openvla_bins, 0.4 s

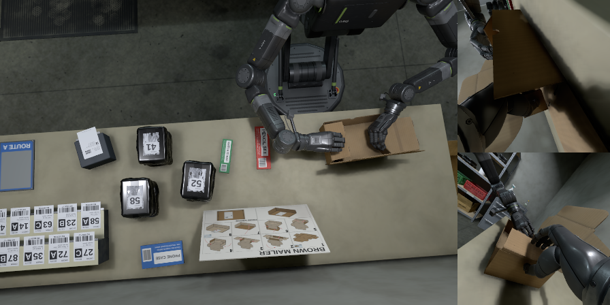R 403 -47 1268, 62 10 78, 79 -13 -60, 49, tips 15 15 125, 21 79 126, 4 80 126, -12 80 122, -28 82 109. L 613 -26 1317, 25 91 31, 96 -28 5, 0, tips 17 -43 123, 20 -54 126, 4 -53 125, -13 -52 121, -28 -52 108. Base. Camera 1339, 0 -15 -99

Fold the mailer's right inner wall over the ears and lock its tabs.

128 129 128 128 128 128 127 128 128 128 128 128 128 128 128 128 128 128 128 128 128 128 129 131 128 139 120 129 0 126 138 136 128 122 133 127 125 130 128 126 129 128 127 128 128 128 128
